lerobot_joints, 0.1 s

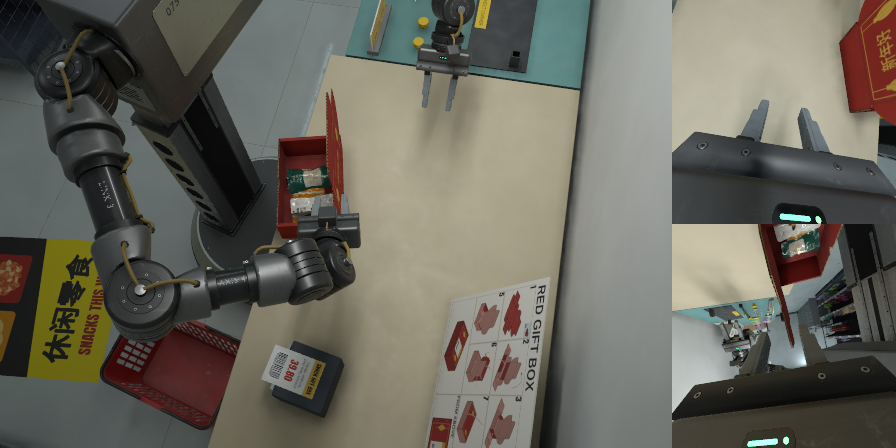R joints 84 44 -102 94 -46 49 33, 454 -157 264, -42 75 -50, -87 -49 0, 40. L joints 79 50 -103 103 -36 4 64, 523 198 170, 15 -60 -79, -97 -24 0, 42. Torso joints 874. Base. Camera 776 -540 1288, -26 31 -91, 88 47 -9
{"right_j1.pos": 84.3, "right_j2.pos": 43.8, "right_j3.pos": -102.3, "right_j4.pos": 94.4, "right_j5.pos": -46.0, "right_j6.pos": 49.1, "right_j7.pos": 32.9, "right_grip.pos": 37, "left_j1.pos": 78.6, "left_j2.pos": 49.9, "left_j3.pos": -103.1, "left_j4.pos": 103.5, "left_j5.pos": -35.8, "left_j6.pos": 4.1, "left_j7.pos": 63.8, "left_grip.pos": 38, "t1.pos": 873.8, "forward.pos": 0.0, "left.pos": 0.0, "turn_left.pos": 0.0}

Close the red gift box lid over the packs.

{"right_j1.pos": 81.9, "right_j2.pos": 42.8, "right_j3.pos": -101.1, "right_j4.pos": 96.3, "right_j5.pos": -44.4, "right_j6.pos": 45.7, "right_j7.pos": 34.7, "right_grip.pos": 37, "left_j1.pos": 78.6, "left_j2.pos": 49.9, "left_j3.pos": -103.1, "left_j4.pos": 103.6, "left_j5.pos": -35.8, "left_j6.pos": 4.0, "left_j7.pos": 63.8, "left_grip.pos": 38, "t1.pos": 873.7, "forward.pos": 0.0, "left.pos": 0.0, "turn_left.pos": 0.0}
